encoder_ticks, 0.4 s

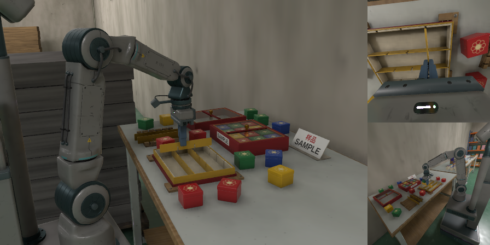R joints -13 4 7 111 -1 65 31, 433 136 70, 1 0 -100, 18 98 0, 2. Torso joints 278. Base. Camera -89 -847 453, 46 85 -27, 88 -48 -3
1900,2090,2131,3311,2041,2788,2403,2,278,0,0,2048

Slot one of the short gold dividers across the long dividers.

1896,2089,2133,3324,2040,2776,2415,0,278,0,0,2048
